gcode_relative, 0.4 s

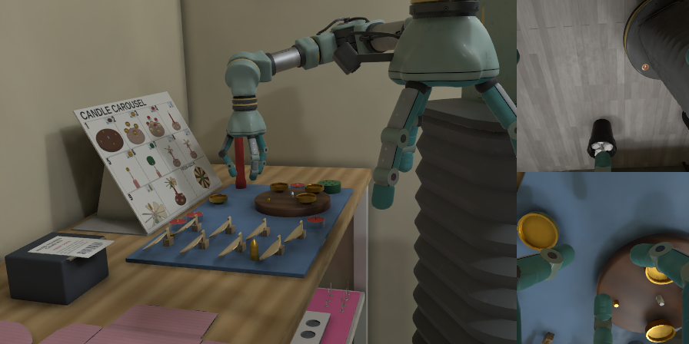R 433 -528 85, 0 1 -100, -94 34 1, 55, tips 0 -36 147, 30 18 147, -30 18 147. L 348 289 255, 0 0 -100, 0 -100 0, 142, tips 0 82 147, 71 -41 147, -71 -41 147. Base. Camera 590 781 389, -13 -96 -23, -99 15 -4

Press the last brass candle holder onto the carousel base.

T1 G91 G1 X49.2 Y-1.8 Z-15.8 A0.0 B0.0 C0.0 S55.0
T2 G91 G1 X0.2 Y0.3 Z-0.1
